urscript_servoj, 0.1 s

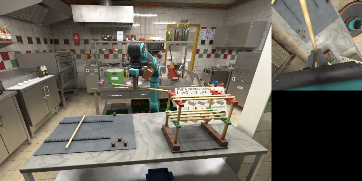R joints 46 6 66 -1 107 -91, 490 -448 348, -1 -1 -100, -71 71 0, 11. Base. Camera 1146 -753 589, -85 40 -34, 42 91 0
servoj([0.8039, 0.1051, 1.1600, -0.0111, 1.8699, -1.5902])
rq_move(230)
set_base([0.000, 0.000, 0.0000])

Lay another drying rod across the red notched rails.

servoj([0.6879, 0.0844, 1.1659, -0.0021, 1.8856, -1.5938])
rq_move(241)
set_base([0.000, 0.000, -0.0001])
